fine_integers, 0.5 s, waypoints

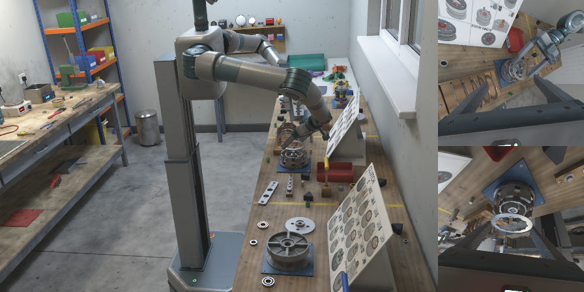R 446 3 123, -52 48 -71, -69 -73 1, 111. L 428 165 211, 16 -67 -72, -10 -74 67, 128. Base. Camera 544 -1889 953, -22 89 -40, 98 20 -10
44618,263,12319,-24849,9952,10303,11089,42802,16471,21123,23893,-485,2478,12782,0,0,0

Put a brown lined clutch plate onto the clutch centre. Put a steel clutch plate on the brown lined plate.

44641,285,12366,-24856,9951,10289,9941,41566,26833,22607,22462,8088,-2113,12782,-3,2,-1
